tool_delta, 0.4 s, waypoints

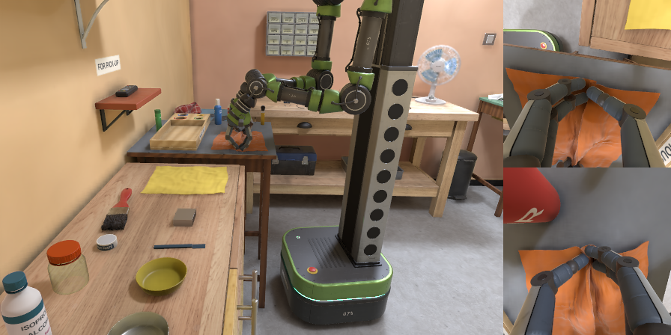R -37 424 1464, 6 99 10, 100 -5 -3, 0, tips 0 -6 143, 12 5 146, -12 14 144. L -41 424 1248, 1 100 0, -100 1 -4, 0, tips 0 8 142, 12 -11 145, -12 -5 145. Base. Camera 1280, 1 38 93, 100 -2 0

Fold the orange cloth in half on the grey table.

R500500503500500500500t500503499i500492498m500502501 L500500500500500499577t500541502i500463501m500455500 B500501500
